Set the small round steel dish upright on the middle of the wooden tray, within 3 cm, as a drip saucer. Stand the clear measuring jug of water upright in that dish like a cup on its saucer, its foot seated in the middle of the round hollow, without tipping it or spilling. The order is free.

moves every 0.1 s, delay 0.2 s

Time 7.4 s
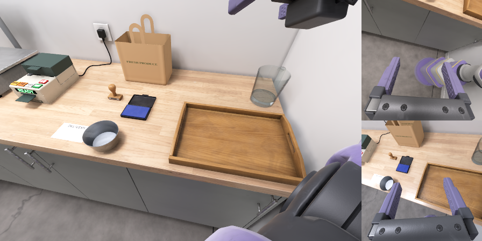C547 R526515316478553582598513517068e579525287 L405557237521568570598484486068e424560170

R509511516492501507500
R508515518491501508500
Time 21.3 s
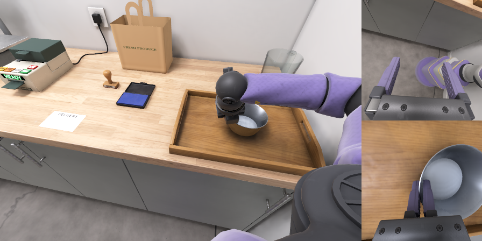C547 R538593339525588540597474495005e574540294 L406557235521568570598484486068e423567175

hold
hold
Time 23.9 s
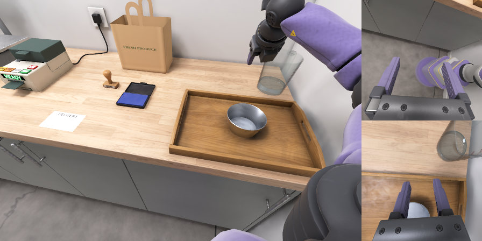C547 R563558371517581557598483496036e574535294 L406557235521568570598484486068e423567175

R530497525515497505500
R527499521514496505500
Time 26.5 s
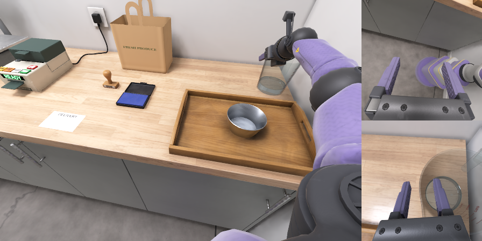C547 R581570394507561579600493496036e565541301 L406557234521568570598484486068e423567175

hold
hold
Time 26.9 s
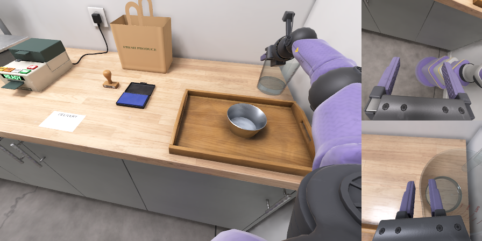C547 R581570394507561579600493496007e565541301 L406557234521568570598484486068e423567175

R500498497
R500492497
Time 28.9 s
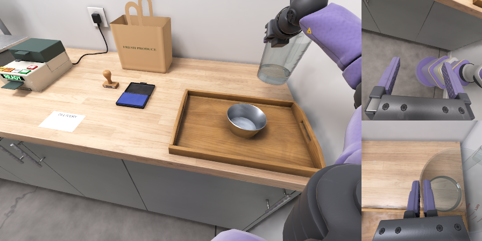C547 R567551381515561578599492487005e576535291 L406557234521568570598484486068e423567175

R468499466501507499500
R470500464501506499500
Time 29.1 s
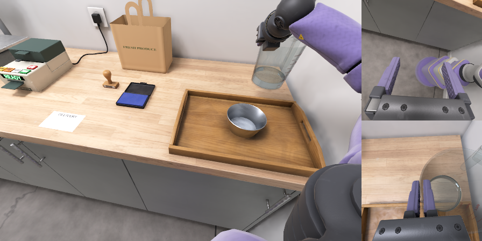C547 R560551375520562576598492481005e577535291 L406557234521568570598484486068e423567175

R472500463501505499500
R475500462500504499500
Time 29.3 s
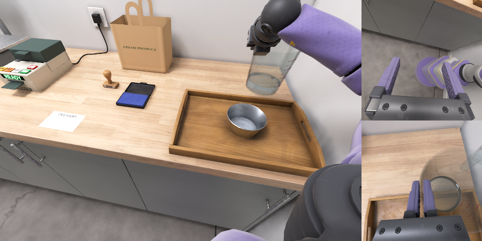C547 R553551367525561575597492475005e577535291 L406557234521568570598484486068e423567175

R478499462500502500500
R482499466501501500500
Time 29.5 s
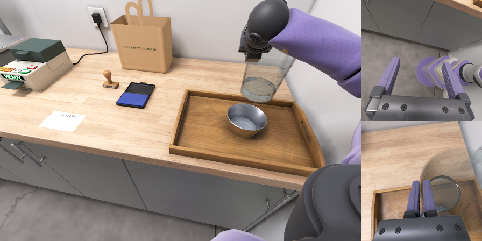C547 R547551359528561574595492471005e577535291 L406557234521568570598484486068e423567175

R486500471500501499500
R490500478500501499500
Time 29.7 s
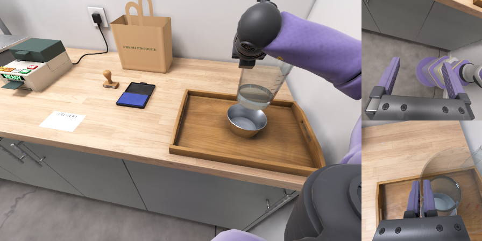C547 R542551351528561574595492470005e577535291 L406557234521568570598484486068e423567175

R493499485
R497499492
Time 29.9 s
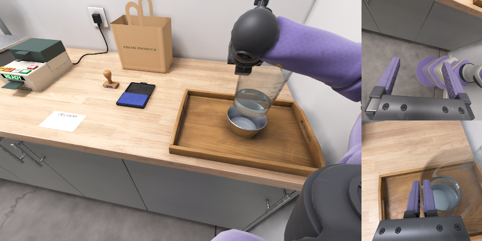C547 R539551346529561573595492469005e576535292 L406557235521568570598484486068e423567176

R500499496
R501499498
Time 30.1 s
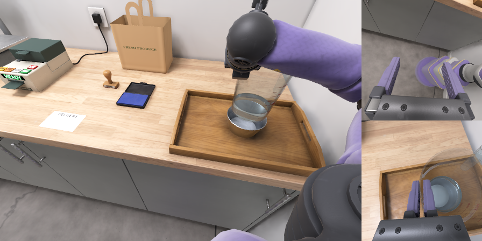C547 R537551343529561574595492469005e576535293 L406557235521568570598484486068e423567175

hold
hold
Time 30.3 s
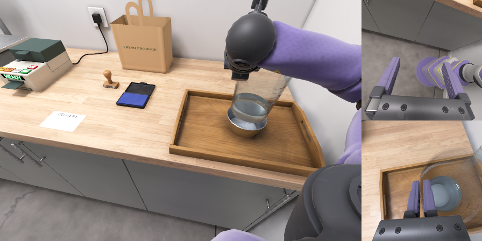C547 R537551343529561574595492469005e576535293 L406557235521568570598484486068e423567175

hold
R501499499
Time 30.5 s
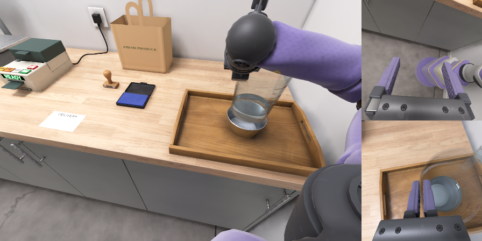C547 R537551343529561574595492469005e576535293 L406557235521568570598484486068e423567175

hold
hold
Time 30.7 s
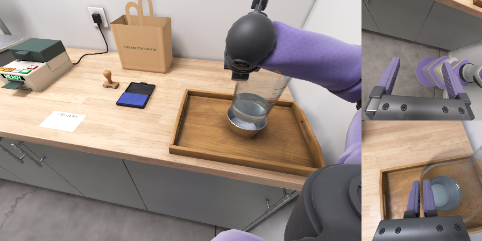C547 R537551343529561574595492469005e576535292 L406557235521568570598484486068e423567175

R501505499
R501511499
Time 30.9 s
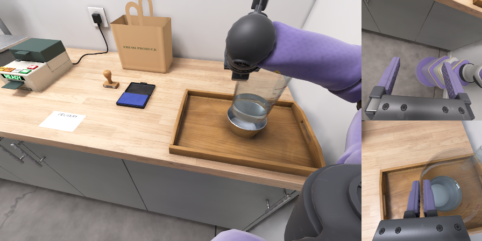C547 R537552343529561574595492469005e576535292 L406557235521568570598484486068e423567175

R501513498499500500500
R501512498
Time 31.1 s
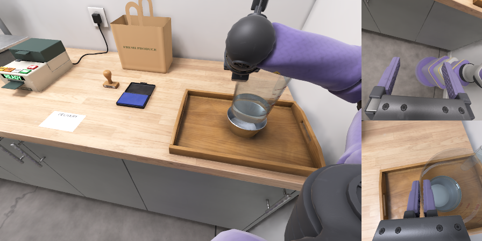C547 R538553344529561574595492469005e576536292 L406557235521568570598484486068e423567175

R501510498
R501507498
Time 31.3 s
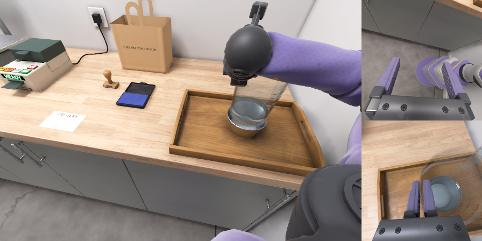C547 R538557343529561573595493469005e577536291 L406557235521568570598484486068e423567175

R501503499
hold
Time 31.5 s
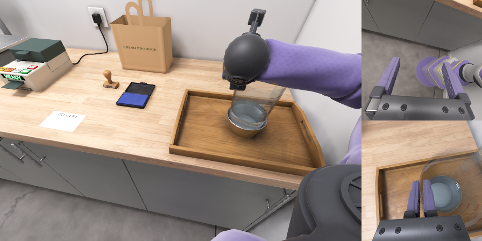C547 R538559343529562573595492469005e577536291 L406557235521568570598484486068e423567175

hold
hold
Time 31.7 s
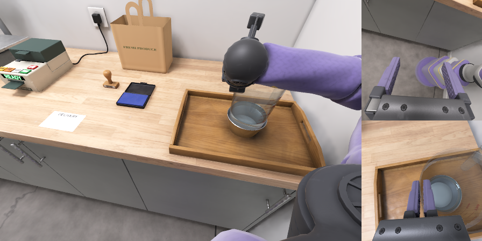C547 R538560344529561573595492469005e577536291 L406557235521568570598484486068e423567176

R501500499500500500525
hold
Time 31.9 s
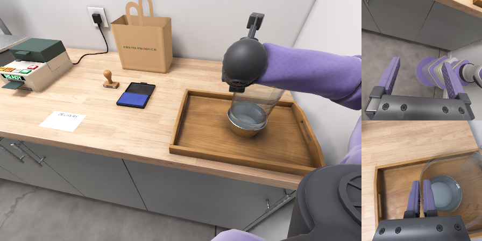C547 R538560344529561573595492469005e577536291 L406557235521568570598484486068e423567176

hold
hold
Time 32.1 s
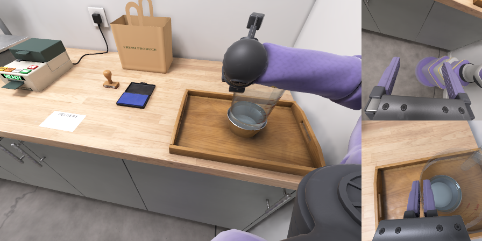C547 R538560344529561573595492469011e577536291 L406557235521568570598484486068e423567176

hold
hold
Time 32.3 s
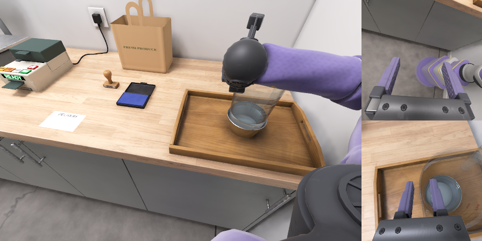C547 R538560344529561573595492469030e577536291 L406557235521568570598484486068e423567176

R500494498500499500500
R499485496500497500500
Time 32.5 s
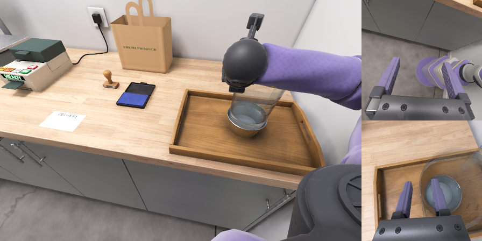C547 R538560344529561573595492469030e577536291 L406557235521568570598484486068e423567176

R500475498500495500538
R501467503500492500500
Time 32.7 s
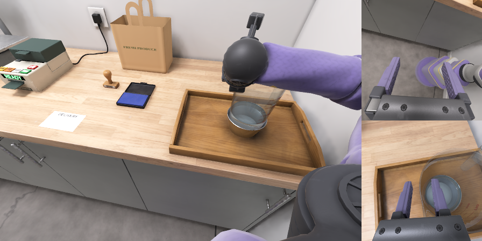C547 R537558343528562574595492470030e577536291 L406557235521568570598484486068e423567176

R503463511500490500500
R506464519501489500500
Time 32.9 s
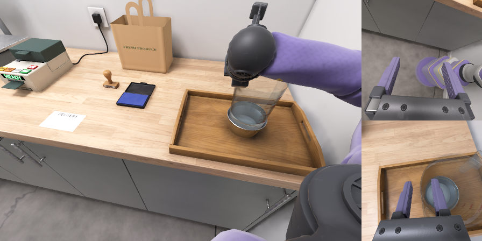C547 R537552343525562575596492475032e578534290 L406557235521568570598484486068e423567176

R507470521501490500500
R506477517501492500500
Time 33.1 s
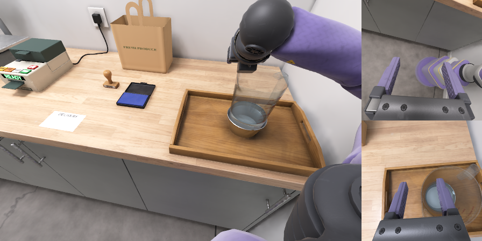C547 R538543347519562576598492483060e578533290 L406557235521568570598484486068e423567176

R504485510501495500500
R502493503501498500500
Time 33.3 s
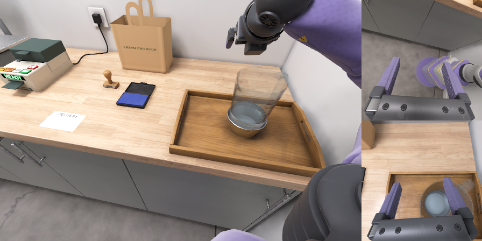C547 R540537351513562578599492490068e577533291 L406557235521568570598484486068e423567176

hold
R501500499500500500500
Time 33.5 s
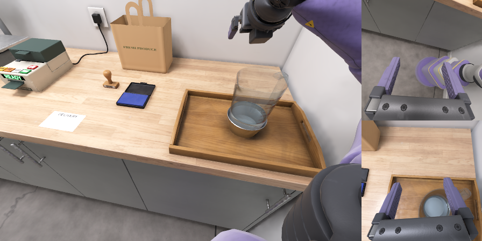C547 R540535353511561578599492493068e577533291 L406557235521568570598484486068e423567175

hold
hold
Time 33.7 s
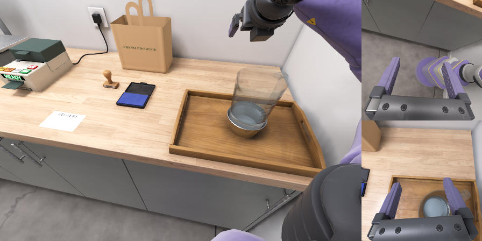C547 R540535353510561578599492493068e577533291 L406557235521568570598484486068e423567176

hold
hold
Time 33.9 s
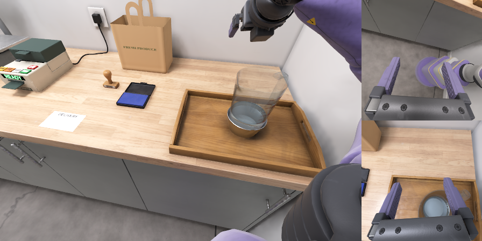C547 R540535353510561578599492493068e577533291 L406557235521568570598484486068e423567176

hold
hold
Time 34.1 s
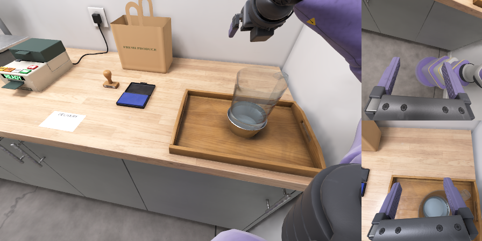C547 R540535353510561578599492493068e577533291 L406557235521568570598484486068e423567176

hold
hold
